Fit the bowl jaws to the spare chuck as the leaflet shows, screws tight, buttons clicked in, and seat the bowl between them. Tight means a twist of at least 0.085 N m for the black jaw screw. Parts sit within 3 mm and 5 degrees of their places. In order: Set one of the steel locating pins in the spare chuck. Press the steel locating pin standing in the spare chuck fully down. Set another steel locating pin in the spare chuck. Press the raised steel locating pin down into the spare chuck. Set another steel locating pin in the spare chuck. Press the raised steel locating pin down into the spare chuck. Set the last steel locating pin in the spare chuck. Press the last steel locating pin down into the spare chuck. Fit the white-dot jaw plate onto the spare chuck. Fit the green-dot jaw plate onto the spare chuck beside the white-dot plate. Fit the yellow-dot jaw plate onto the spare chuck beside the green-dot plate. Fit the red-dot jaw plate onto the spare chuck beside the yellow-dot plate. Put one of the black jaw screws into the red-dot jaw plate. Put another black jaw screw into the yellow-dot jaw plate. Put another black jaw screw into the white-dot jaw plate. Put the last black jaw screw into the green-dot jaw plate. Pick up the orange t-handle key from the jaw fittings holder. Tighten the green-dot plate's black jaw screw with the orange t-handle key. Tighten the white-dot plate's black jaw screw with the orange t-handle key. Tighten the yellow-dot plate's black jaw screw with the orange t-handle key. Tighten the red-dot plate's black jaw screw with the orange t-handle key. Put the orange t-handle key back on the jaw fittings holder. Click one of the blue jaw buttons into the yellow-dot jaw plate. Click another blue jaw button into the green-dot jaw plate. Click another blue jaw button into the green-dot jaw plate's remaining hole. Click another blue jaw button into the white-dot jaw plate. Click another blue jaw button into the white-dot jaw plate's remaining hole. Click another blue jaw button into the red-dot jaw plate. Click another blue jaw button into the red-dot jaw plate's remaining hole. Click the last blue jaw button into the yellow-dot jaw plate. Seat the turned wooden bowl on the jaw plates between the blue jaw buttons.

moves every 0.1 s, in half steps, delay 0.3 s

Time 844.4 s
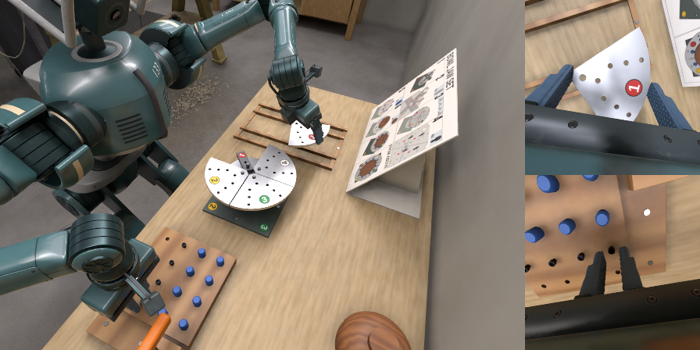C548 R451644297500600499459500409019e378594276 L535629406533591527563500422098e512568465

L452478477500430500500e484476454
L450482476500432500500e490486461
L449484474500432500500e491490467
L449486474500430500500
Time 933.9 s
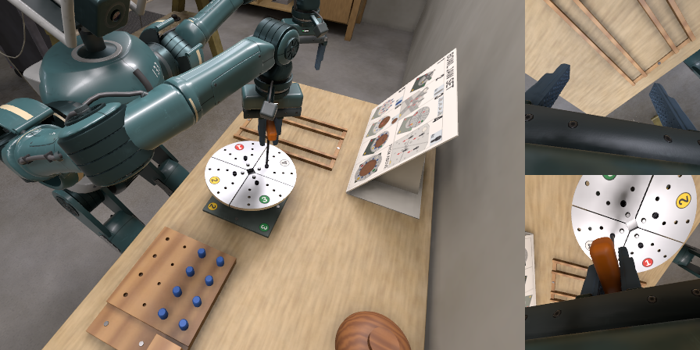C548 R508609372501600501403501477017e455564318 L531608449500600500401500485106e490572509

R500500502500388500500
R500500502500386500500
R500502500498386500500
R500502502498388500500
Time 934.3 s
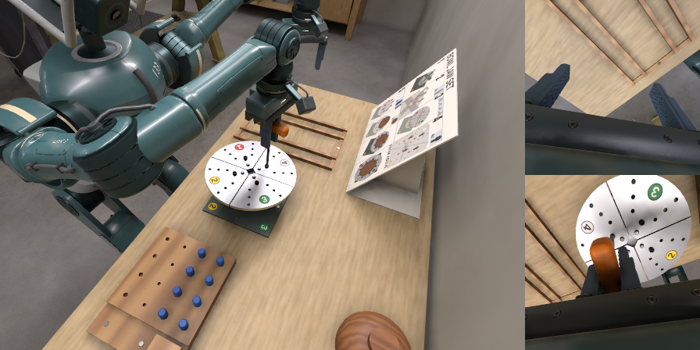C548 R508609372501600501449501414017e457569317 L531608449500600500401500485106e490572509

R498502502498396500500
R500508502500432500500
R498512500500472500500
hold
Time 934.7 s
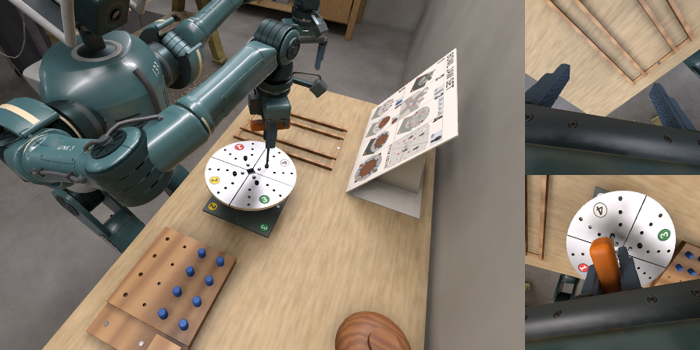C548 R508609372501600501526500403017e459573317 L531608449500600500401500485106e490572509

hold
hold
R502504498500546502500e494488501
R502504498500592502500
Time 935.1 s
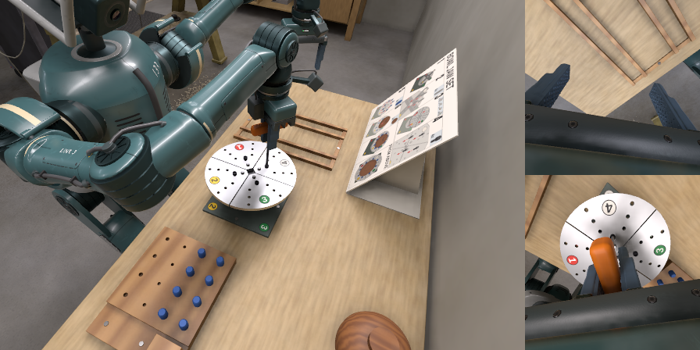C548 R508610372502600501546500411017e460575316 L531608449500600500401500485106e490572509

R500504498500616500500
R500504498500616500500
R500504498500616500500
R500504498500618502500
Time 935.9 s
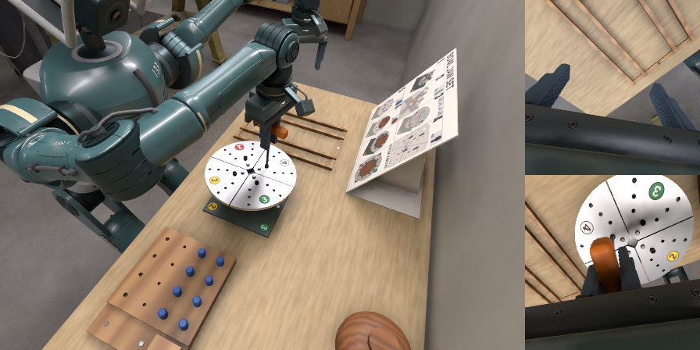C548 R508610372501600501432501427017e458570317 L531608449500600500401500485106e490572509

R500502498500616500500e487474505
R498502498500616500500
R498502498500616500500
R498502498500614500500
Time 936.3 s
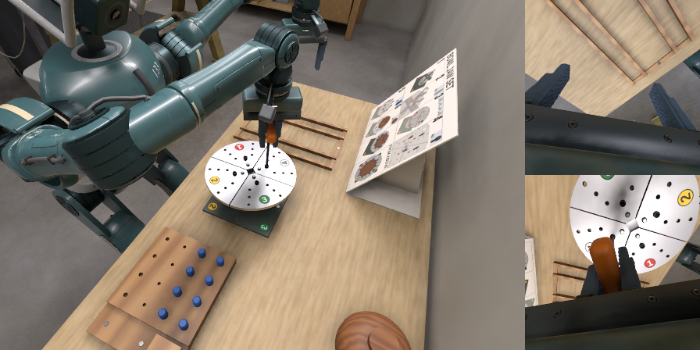C548 R508610372501600501400501501017e456566317 L531608449500600500401500485106e490572509

R500502500500614502500e486474513
R500502500500614502500
R498502500498614500500
R498502500498614500500
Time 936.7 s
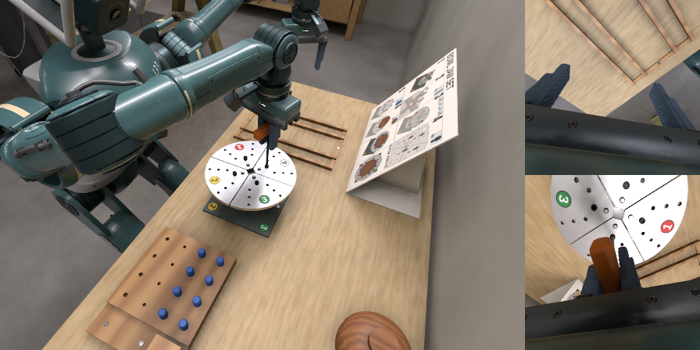C548 R508610372501600501432500574017e453561318 L531608449500600500401500485106e490572509

R498502500500616500500e484470522
R500502500500616502500
R500502500500614502500
R500502502500614502500
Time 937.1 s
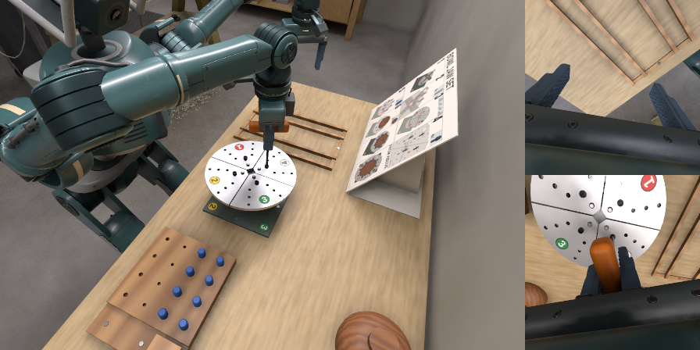C548 R508611372501600501508499600017e450555321 L531608449500600500401500485106e490572509

R498502502500614500500e484468532
R500500502500614502500
R500500502500614502500
R500498502500606502500
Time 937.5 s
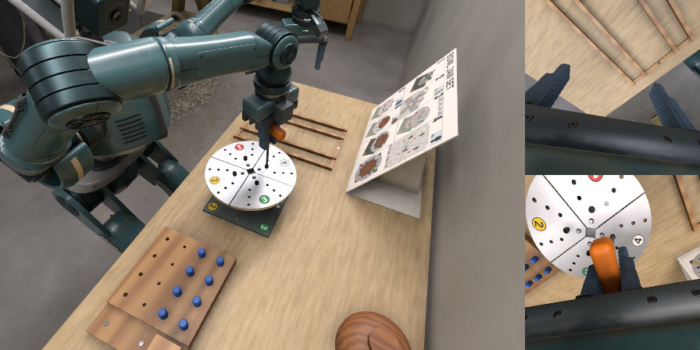C548 R508611372501600501578498562017e447550326 L531608449500600500401500485106e490572509

R498492500
R498484500500500500500
R498486500500444500500
R500494500500408500500
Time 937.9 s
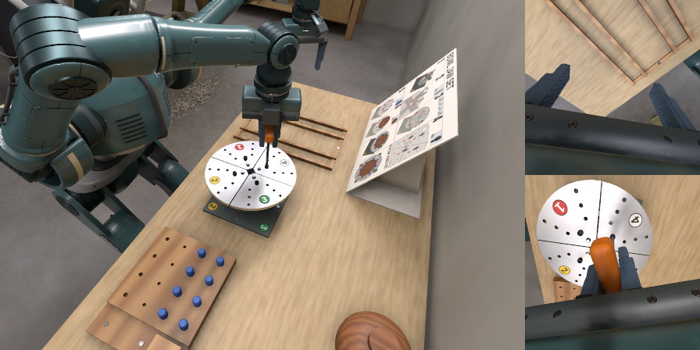C548 R508611372501600501600499491017e444544332 L531608449500600500401500485106e490572509

R502500498500390500500
R502500498500388500500e515524474
R500500498500388500500
R498502498498388498500
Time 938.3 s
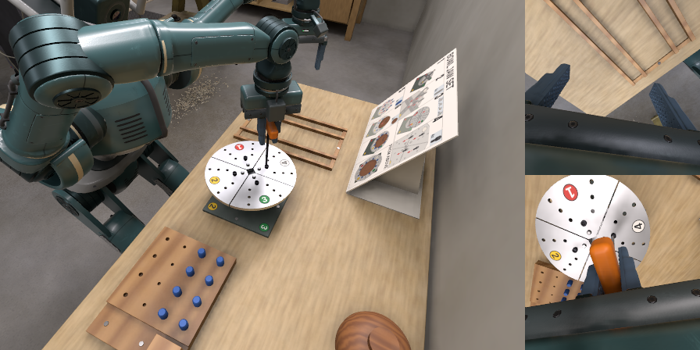C548 R508609372501600501594499535017e445545330 L531608449500600500401500485106e490572509

R500502498500388498500
R500502500500388500500
R502500500500388500500
R502500500498388500500e512522487
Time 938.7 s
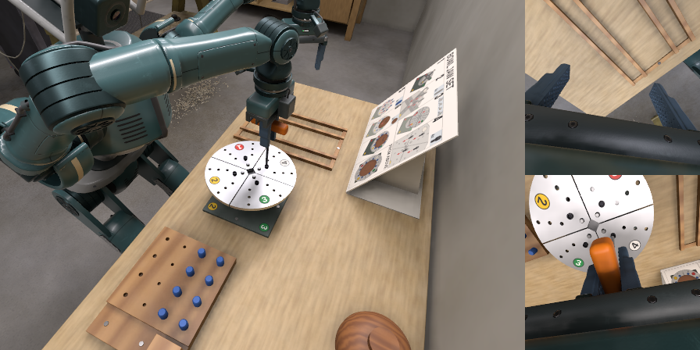C548 R508609372501600501540499592017e448551325 L531608449500600500401500485106e490572509

R500500498498388500500
R500500500500388500500
R502502500500388500500
R502502500500388500500
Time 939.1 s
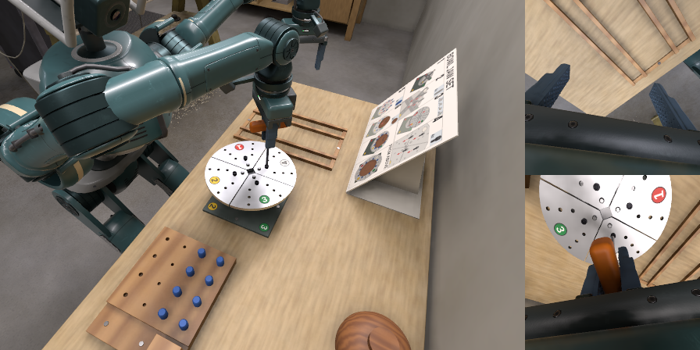C548 R508609372501600501462500593017e451557321 L531608449500600500401500485106e490572509

R500500500500386500500e511520494
R500500500500386500500
R500500500500388500500
R502502500498388500500
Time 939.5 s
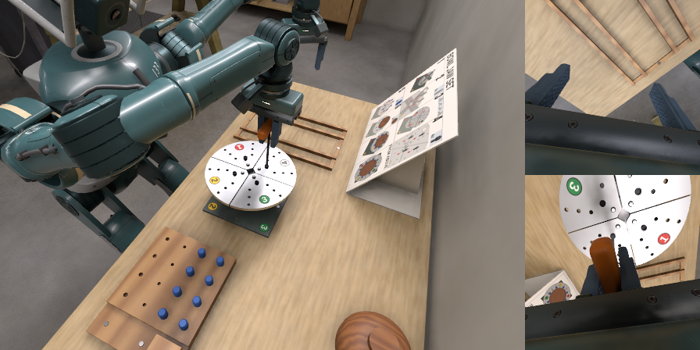C548 R508609372501600501407501537017e454562318 L531608449500600500401500485106e490572509

R502500500498388500500
R500500502500388500500e508516498
R500500502500388500500
R500500502500386500500
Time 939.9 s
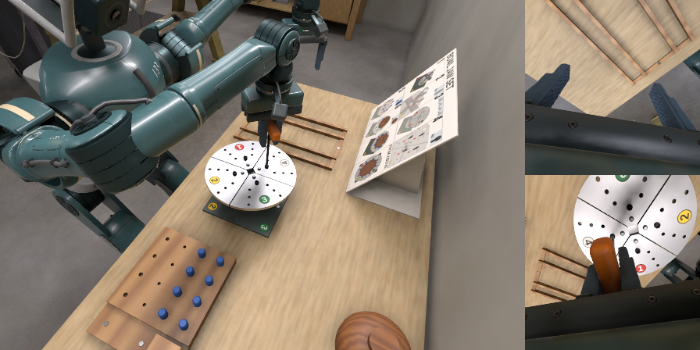C548 R508609371501600501409501458017e456567317 L531608449500600500401500485106e490572509

R500500502498386500500
R500502502498388500500
R500502502498388500500
R498502500500394500500
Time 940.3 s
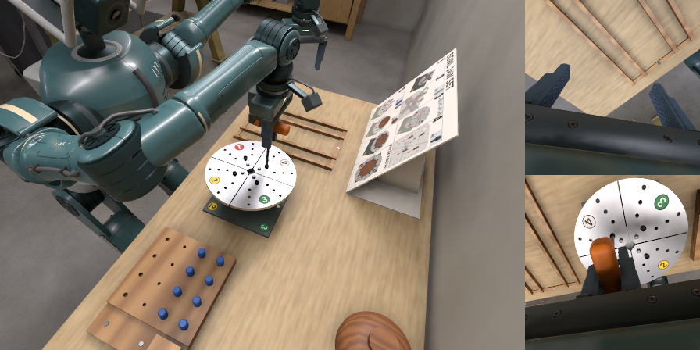C548 R508609372501600501467501405017e458571317 L531608449500600500401500485106e490572509

R498506500500432500500
R500512500500474500500e499504496
hold
R500504500
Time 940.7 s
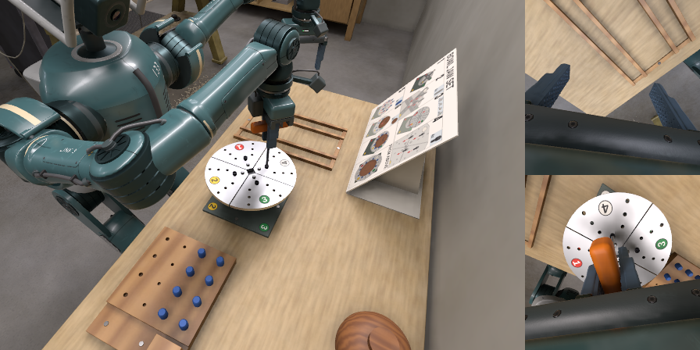C548 R508610372501600501544500410017e460576316 L531608449500600500401500485106e490572509

hold
hold
R500504500500542502500
R500504498500586502500
R500504498500608500500
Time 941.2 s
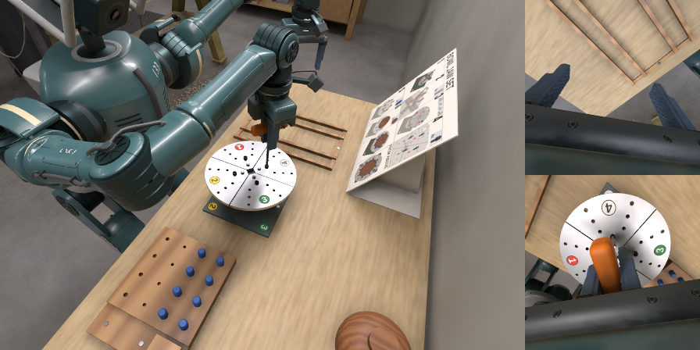C548 R508610372502600501545500411017e460575316 L530608449500600500401500485106e490572509

R500504498500608500500
R500504498500610500500e490480500
R500504498500610500500
R500504498500610500500
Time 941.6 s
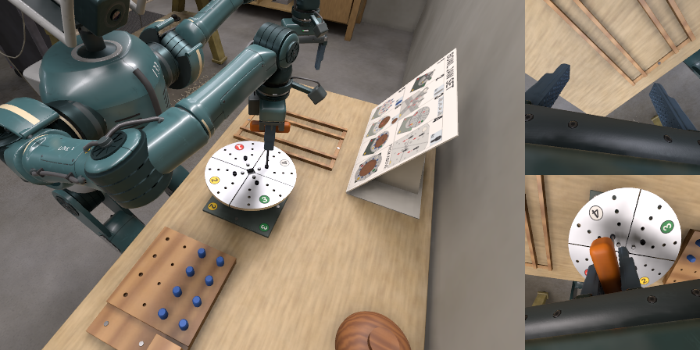C548 R508610372501600501481501402017e459573316 L530608449500600500401500485106e490572509

R500502498500610502500
R500502498500610500500
R500502498500610500500e488476502
R500502498500608500500
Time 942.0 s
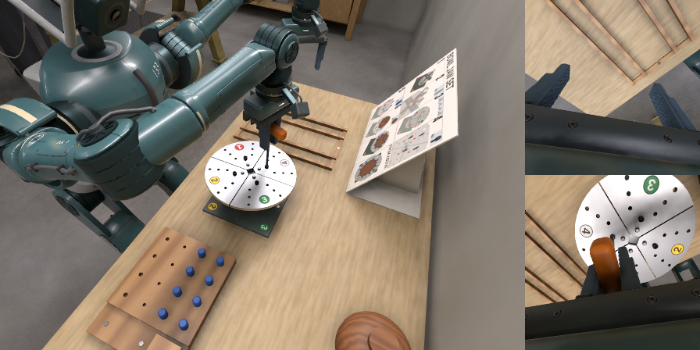C548 R508611372501600501424501435017e458570316 L530608449500600500401500485106e490572509

R500502498500608500500
R498502498500608500500
R498502498500608500500e487474507
R498502500500608500500
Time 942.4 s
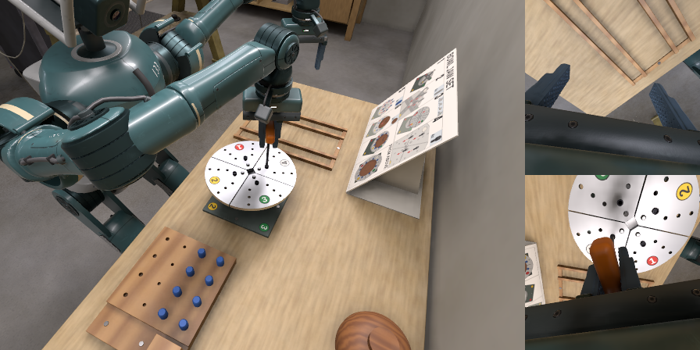C548 R508611372501600501400501507017e456566317 L530608449500600500401500485106e490572509

R498502500498608502500
R498502500498606502500
R498502500500606502500
R498502500500608500500e485472517
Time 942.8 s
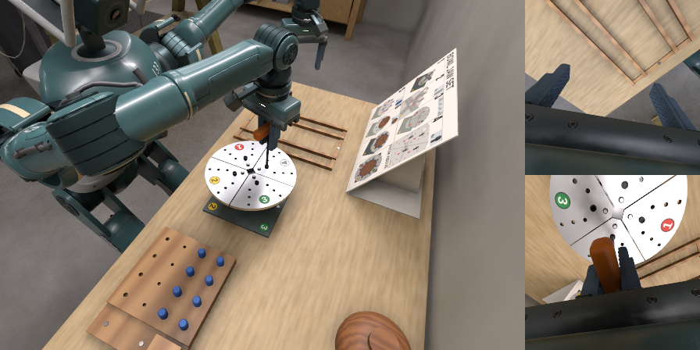C548 R508611372501600501434500575017e453561318 L530608449500600500401500485106e490572509

R498502500500608500500
R498502500498608502500
R500502500500604502500
R500502500500584502500
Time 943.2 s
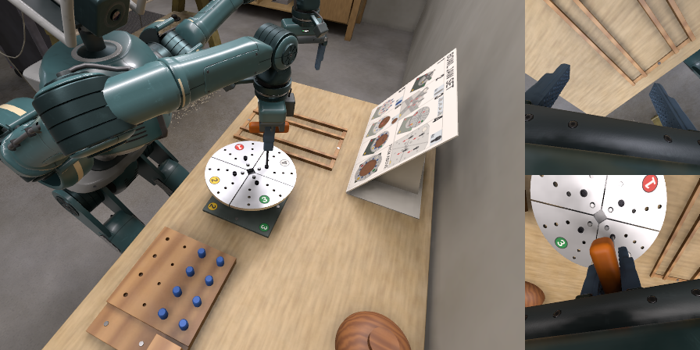C548 R508611372502600501505499600017e451556321 L531608449500600500401500485106e490572509

R500502500500564502500
R500500500498552502500e492482518
R498500500498546500500
R498500500498530500500
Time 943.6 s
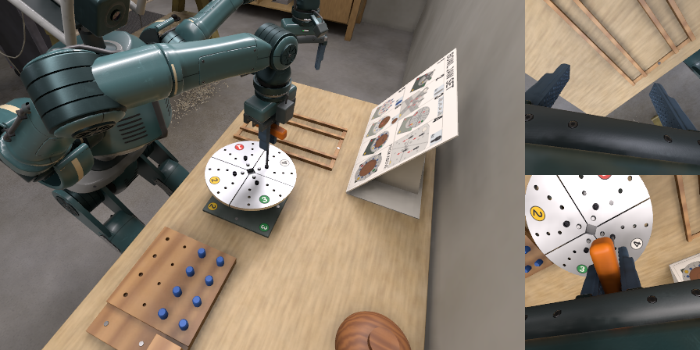C548 R508611372501600501565498576017e448552324 L531608449500600500401500485106e490572509

hold
hold
R498490500500490500500
R498480500500474500500
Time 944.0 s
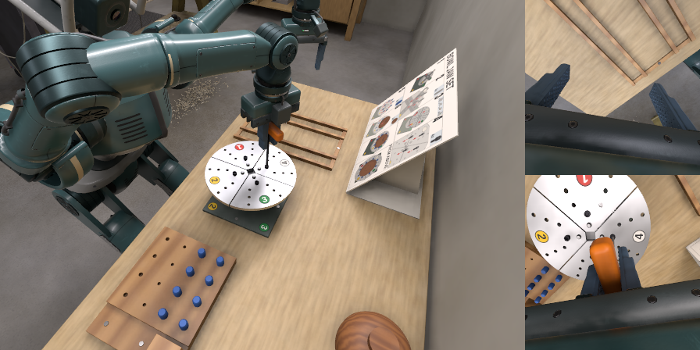C548 R508611372501600501583499556017e447549327 L531608449500600500401500485106e490572509

R498476500500438502500
R500484500500406502500
R500494498500388502500
R495498497500386500500
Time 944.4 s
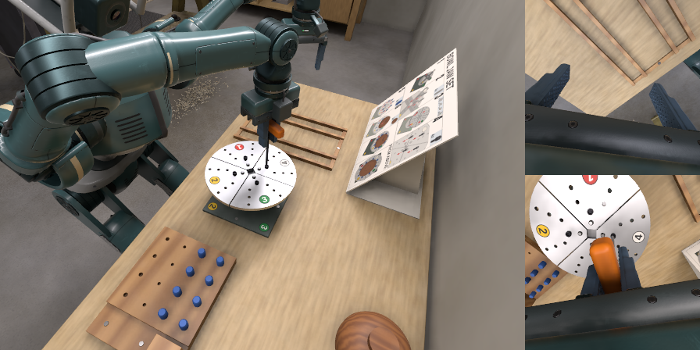C548 R508608372501600501575499566017e447549326 L530608449500600500401500485106e490572509

R487500495500386500500
R482500492500386502500e500518473
R476500491500386502500
R473500489500386502500
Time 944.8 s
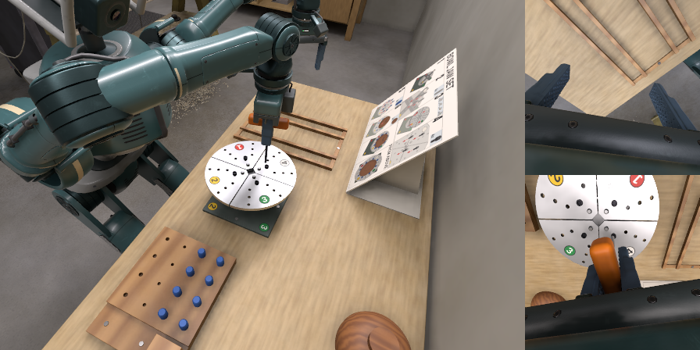C548 R507607372500600501507499600017e450554322 L531608449500600500401500485106e490572509

R471502488500386500500
R468502486500386500500
R466500487500386502500e493520469
R466500487500386502500e492520471
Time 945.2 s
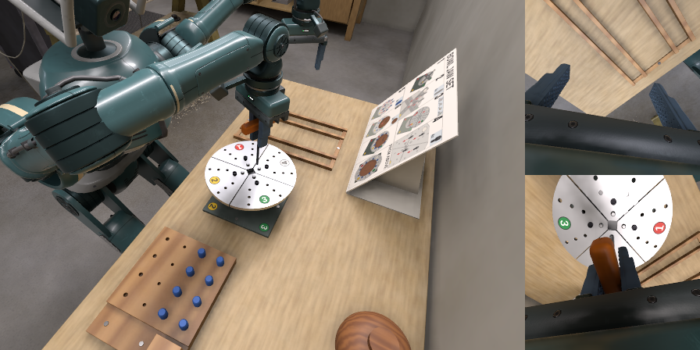C548 R502607370499600500432500573017e450558316 L531608449500600500401500485106e490572509

R469500488500386502500e494522473
R471500490500386502500
R478500490500386500500
R480500492500386500500
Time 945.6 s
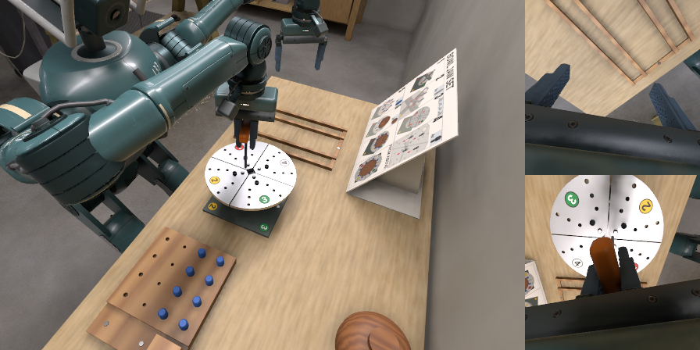C548 R495607367500600499400500500017e449563309 L531608449500600500401500485106e490572509

R487500495500386502500e498512488
R493500497500388502500e495500495
R498500500500388500500e500502498
R498500500500386500500e499502496
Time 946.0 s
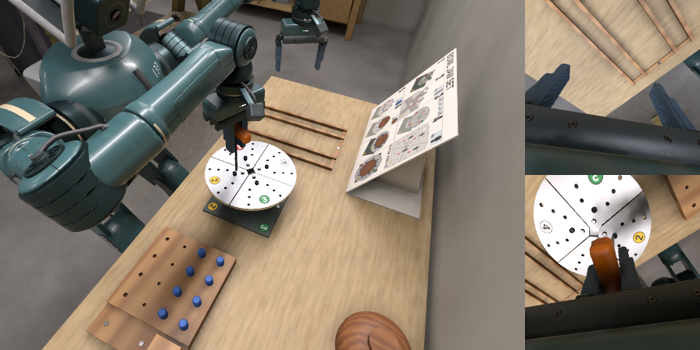C548 R490607365501600499432500427017e449569304 L531608449500600500401500485106e490572509

R500502500500384502500e503508497
R500504500502392502500
R500506502502432502500
R500502500500474500500
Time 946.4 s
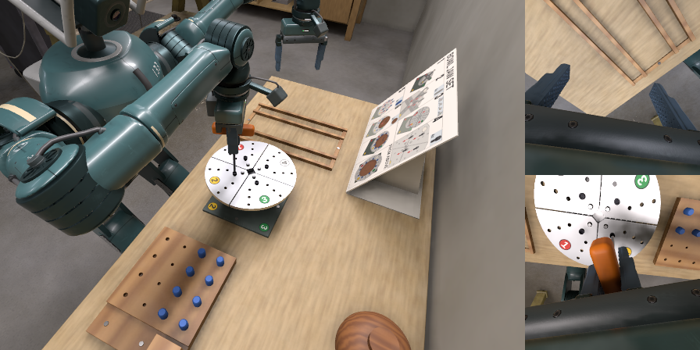C548 R490607365501600500516500401017e448570303 L531608449500600500401500485106e490572509

hold
hold
R500502500500500500500
R500504500
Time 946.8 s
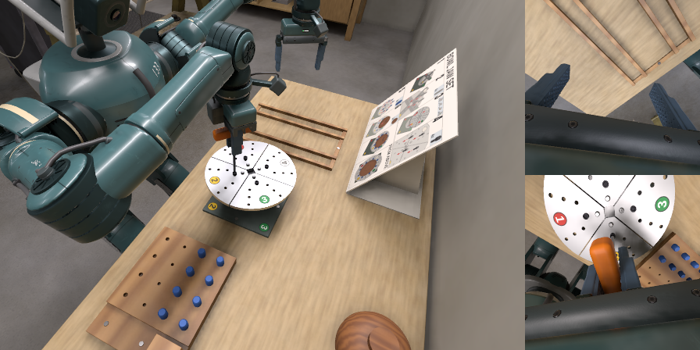C548 R490608365501600501545501411017e450573303 L531608449500600500401500485106e490572509

R500510500
R500512500500508500500
R500508500500546500500
R500502498500586500500e488478501
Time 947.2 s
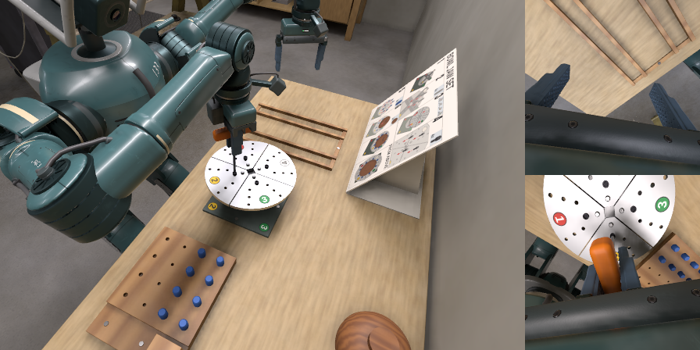C548 R490608365501600501545501411017e450573303 L531608449500600500401500485106e490572509

R500502498500610500500
R500502498500614500500
R500502498500614500500e484472503
R500502498500614500500
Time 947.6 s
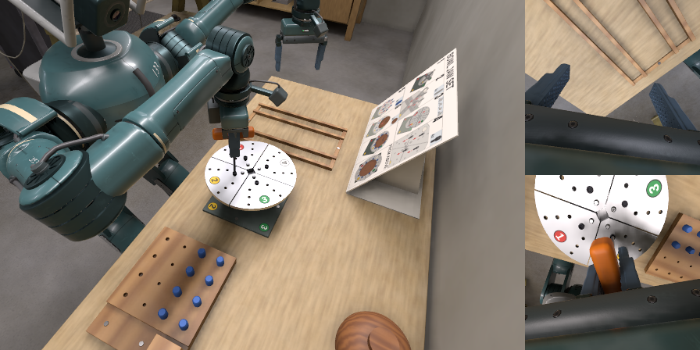C548 R490610365501600501506501400017e449571303 L531608449500600500401500485106e490572509

R500502498500616500500e481468506
R500502498500616500500
R500502498500614500500
R500502498500614500500e482470510
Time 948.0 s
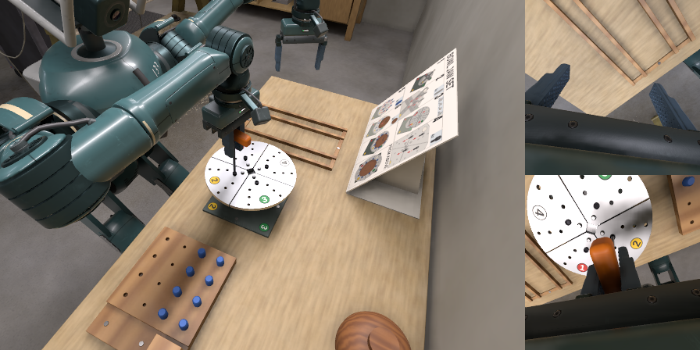C548 R490610365501600501431501427017e445566303 L530608449500600500401500485106e490572509

R498502498500614500500
R498502498500614500500e481466514
R498502500500614502500
R498502500500616502500
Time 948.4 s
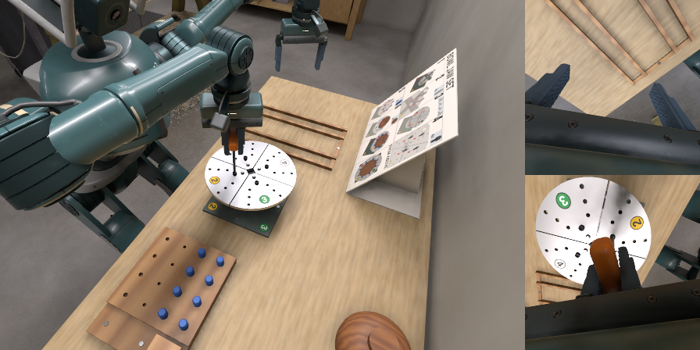C548 R490610364501600501400501501017e442560305 L531608449500600500401500485106e490572509

R498502500500616502500e480464523
R498502500500614502500
R498502500498614502500
R498500502498614502500e480464531
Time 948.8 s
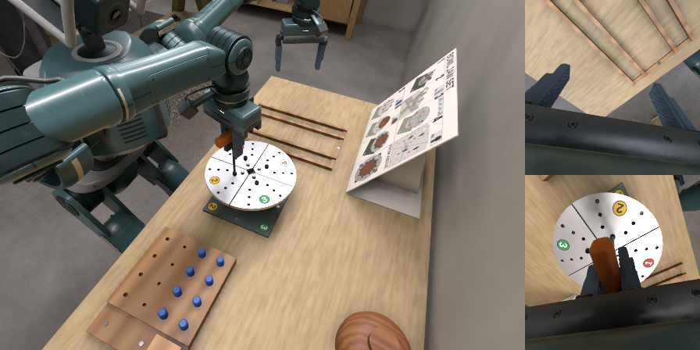C548 R489610364501600501433500574017e438553308 L531608449500600500401500485106e490572509

R498500502500614502500
R498500502500614502500
R498500502500614502500e478466539
R498500502500614502500e483472534
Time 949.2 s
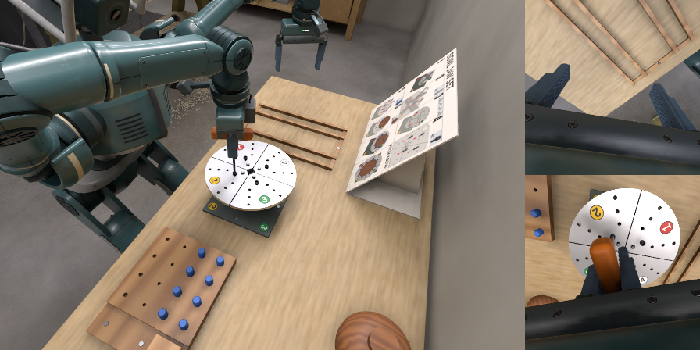C548 R489610364501600501508499600017e433546313 L531608449500600500401500485106e490572509

R498500502500614502500e490484522
R498500502500614502500e498494511
R500500502500614502500e501500504
R500498502500606502500e505504495
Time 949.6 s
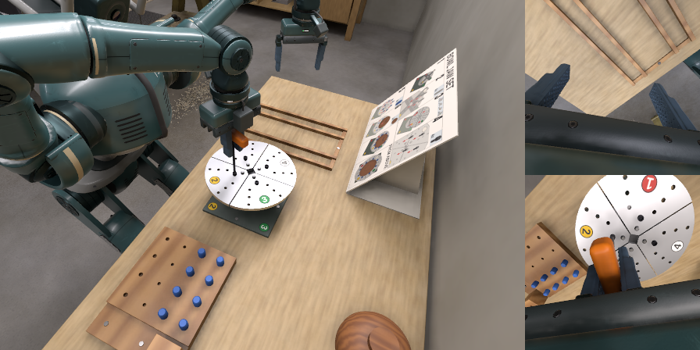C548 R489610365502600501579498562017e429539320 L531608449500600500401500485106e490572509

R500492500
R498484500502500502500
R498486500502444502500
R500494500500408500500
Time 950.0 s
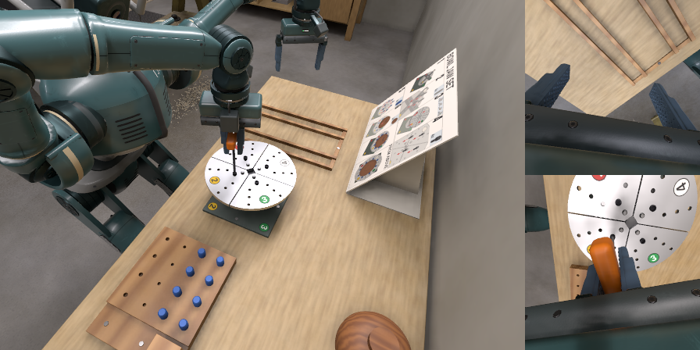C548 R490610365501600500600499491017e429538321 L531608449500600500401500485106e490572509

R500500498500392498500
R500500498500388498500
R500502498500388498500
R500502500498388500500
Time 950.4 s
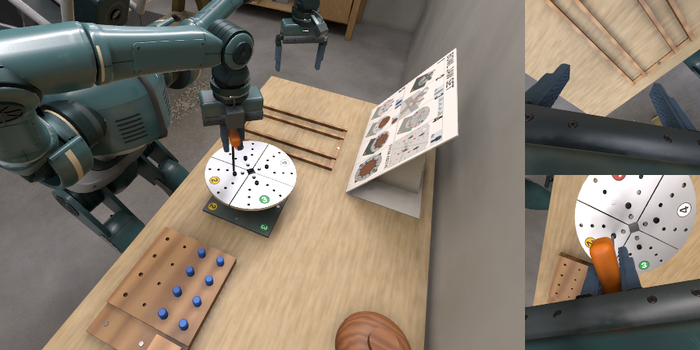C548 R489608365501600501590499543017e432543315 L531608449500600500401500485106e490572509

R500502498498388500500
R502500498500388500500e518532480
R502500498500388500500
R500500500500388500500
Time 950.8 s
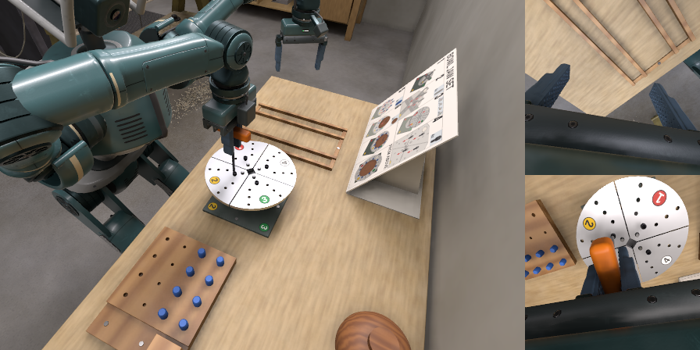C548 R489608365501600501540499591017e436549310 L531608449500600500401500485106e490572509

R500502500500388500500e512522489
R500502498500388500500
R500500500500388498500
R502500500500388500500e516528490
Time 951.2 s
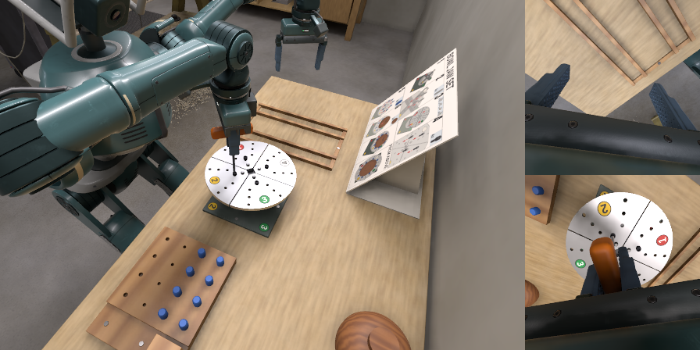C548 R489608364501600501462499593017e440556306 L531608449500600500401500485106e490572509

R502500500500386500500
R502500500500386500500
R502502500500388500500e517528494
R502502502500388500500
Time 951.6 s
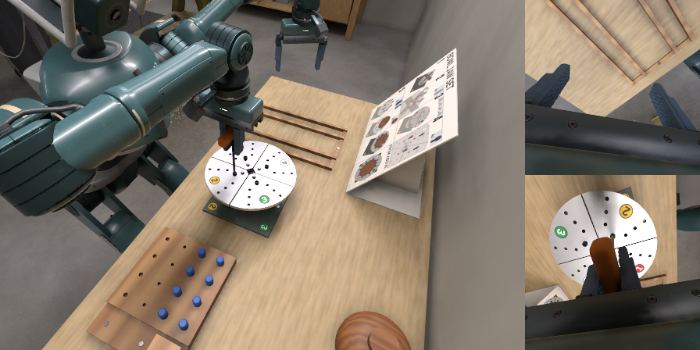C548 R489608364501600501407500537017e443561304 L531608449500600500401500485106e490572509

R500500502498388500500
R500500502498388500500
R500500502500388500500e510516500
R500502502500388500500e500500500
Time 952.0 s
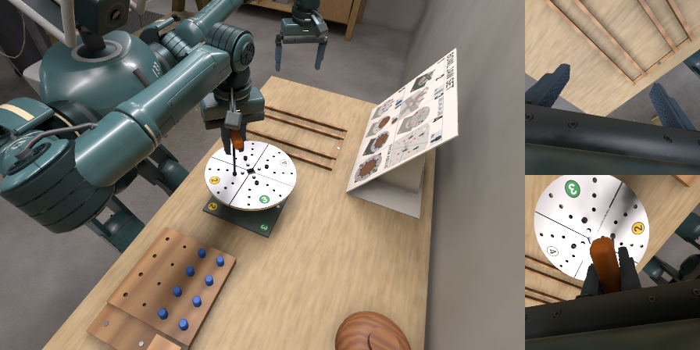C548 R490608364501600501409501458017e446567303 L531608449500600500401500485106e490572509

R500500500500388500500
R500500502500386500500e498498500
R500502502500386500500e500498500
R498502502500396500500
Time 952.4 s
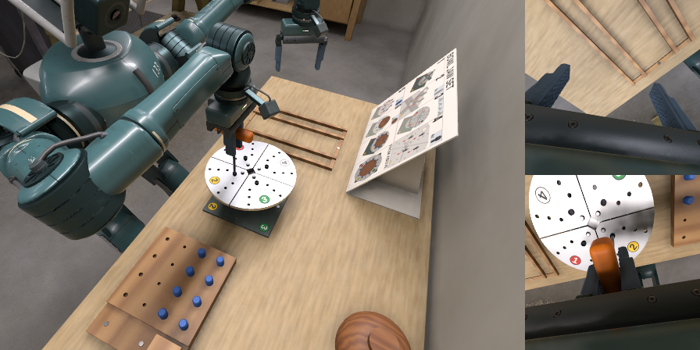C548 R490608365501600501466501406017e448571303 L531608449500600500401500485106e490572509

R498506500500432500500
R500512500
R500508500
R500504500500500500500
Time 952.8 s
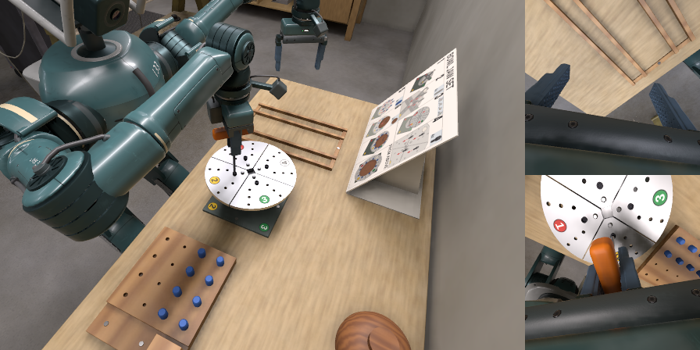C548 R490609365501600501540501409017e449572303 L530608449500600500401500485106e490572509

hold
hold
R500502500500546500500
R500502498500592500500e488478501
R500502498500614500500
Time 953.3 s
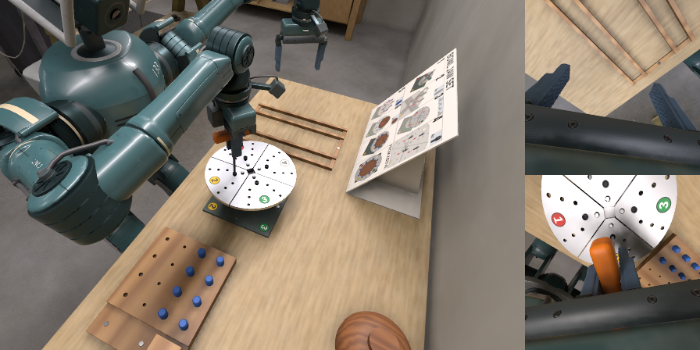C548 R490610365501600501546500411017e450573302 L530608449500600500401500485106e490572509

R500502498500616500500
R500502498500614502500e482470504
R500502498502614502500
R500502498500614500500
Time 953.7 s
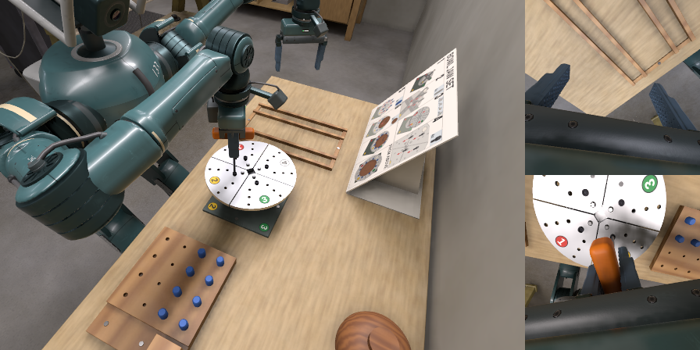C548 R490610365501600501496501400017e448570303 L530608449500600500401500485106e490572509

R500502498500616500500
R500502498500616500500e482468510
R498502498500614500500
R498502500500614500500
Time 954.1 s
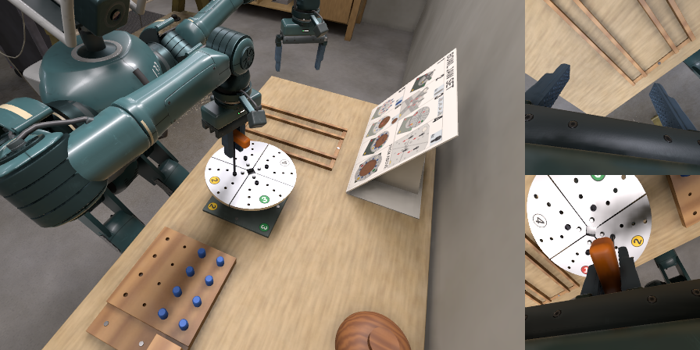C548 R490610364501600501424502435017e444564303 L531608449500600500401500485106e490572509

R498502500500614502500e483466514
R498502500500614502500
R498502500500614502500
R498502500500616502500e480466521
